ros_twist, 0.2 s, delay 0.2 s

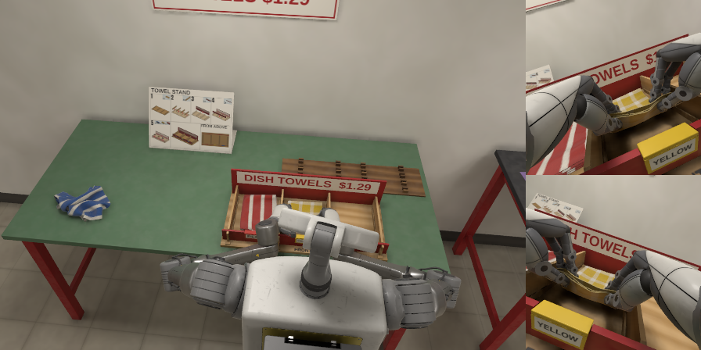R 626 -48 72, 37 35 -86, 92 -1 40, 2, tips 16 36 135, 24 52 135, 7 55 135, -11 53 132. L 627 51 72, 36 -36 -86, -92 1 -39, 1, tips 16 -37 135, 26 -54 136, 7 -56 136, -11 -53 132. Base. Camera -448 76 1363, 71 7 -70, 11 -99 1

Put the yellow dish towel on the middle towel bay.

right_twist: {linear: {x: 0.000, y: 0.000, z: 0.000}, angular: {x: 0.00, y: 0.00, z: 0.00}}
right_gripper: {position: 0.050}
right_thumb: {thumb_x: -0.002, thumb_y: -0.018, thumb_z: -0.001}
right_index: {index_x: -0.009, index_y: 0.029, index_z: -0.003}
right_middle: {middle_x: 0.000, middle_y: 0.012, middle_z: -0.002}
right_ring: {ring_x: 0.000, ring_y: 0.023, ring_z: -0.005}
left_twist: {linear: {x: 0.000, y: 0.000, z: 0.000}, angular: {x: 0.00, y: 0.00, z: 0.00}}
left_gripper: {position: 0.051}
left_thumb: {thumb_x: -0.002, thumb_y: 0.020, thumb_z: -0.002}
left_index: {index_x: -0.004, index_y: -0.025, index_z: -0.003}
left_middle: {middle_x: 0.000, middle_y: -0.016, middle_z: -0.003}
left_ring: {ring_x: 0.000, ring_y: -0.011, ring_z: -0.003}
cmd_vel: {linear: {x: 0.000, y: 0.000}, angular: {z: 0.00}}
